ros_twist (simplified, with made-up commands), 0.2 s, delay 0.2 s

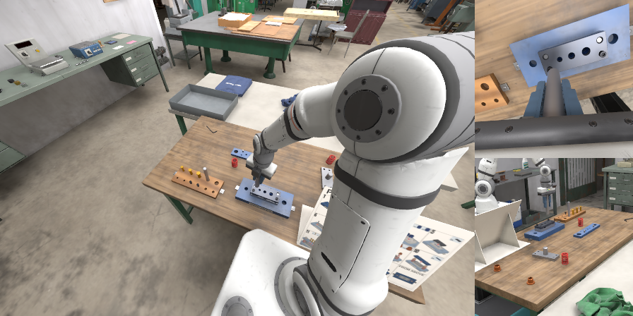R 350 250 172, -1 0 -100, -17 -99 0, 22. Base. Camera -8 182 766, 56 26 -79, 42 -91 0

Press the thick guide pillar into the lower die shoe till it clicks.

twist: {linear: {x: 0.028, y: -0.217, z: -0.035}, angular: {x: -0.01, y: -0.01, z: -0.68}}
gripper: {position: 0.000}
cmd_vel: {linear: {x: 0.000, y: 0.000}, angular: {z: 0.00}}
